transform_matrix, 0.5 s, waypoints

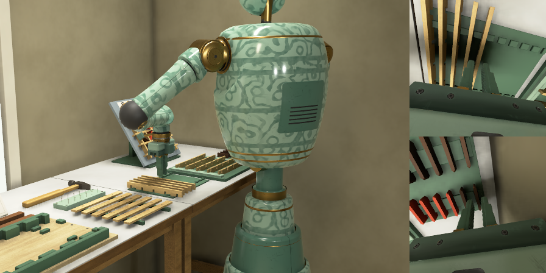R 484 -292 46, 4 -8 -100, 47 -88 9, 16. L 272 296 47, 0 0 -100, 47 -88 0, 16. Base. Camera -1448 1176 569, 83 -52 -20, -53 -85 0
right matrix: 0.879 0.475 0.045 0.484 0.477 -0.875 -0.081 -0.292 0.001 0.092 -0.996 0.046; gripper: 0.016
left matrix: 0.883 0.470 -0.004 0.272 0.470 -0.883 -0.001 0.296 -0.004 -0.001 -1.000 0.047; gripper: 0.016
base: 0.000 0.000 0.000

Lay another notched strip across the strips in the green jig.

left matrix: 0.884 0.468 -0.003 0.273 0.468 -0.884 -0.001 0.296 -0.003 -0.001 -1.000 0.025
